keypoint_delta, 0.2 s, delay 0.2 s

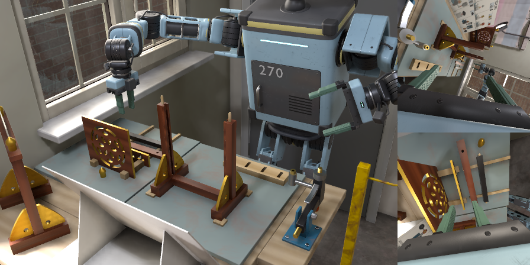R -280 604 1277, 0 100 0, 56 0 83, 40. L 310 511 989, -90 40 15, -39 -92 7, 110. Base. Camera 824, -2 49 87, 100 5 0

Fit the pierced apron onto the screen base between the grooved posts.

R500543493497500496502500504 L500500500 B500500500
